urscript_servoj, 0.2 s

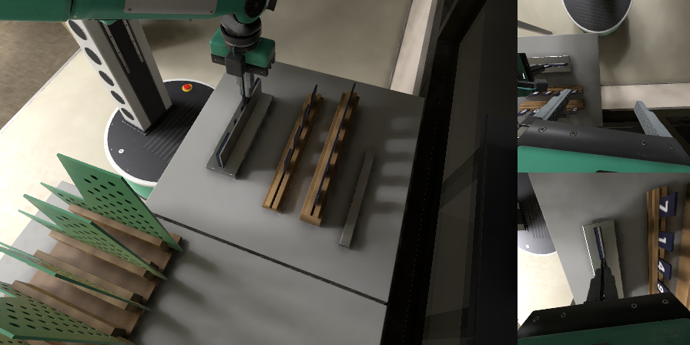R joints 116 27 -122 113 -73 64 -28, 505 -93 102, -2 1 -100, 98 22 -1, 3. L joints 97 35 -64 110 -73 115 -99, 481 138 318, 0 0 -100, 0 100 0, 110. Torso joints 506. Camera 808 -466 593, -30 39 -87, 83 56 -3
servoj([2.0326, 0.4644, -2.1325, 1.9643, -1.2757, 1.1161, -0.4816]) # right
rq_move(248) # right
servoj([1.6943, 0.6067, -1.1257, 1.9282, -1.2745, 2.0094, -1.7310]) # left
rq_move(0) # left
set_torso([0.506])

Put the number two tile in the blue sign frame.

servoj([2.0163, 0.4501, -2.1609, 1.9600, -1.2971, 1.0813, -0.4739]) # right
rq_move(255) # right
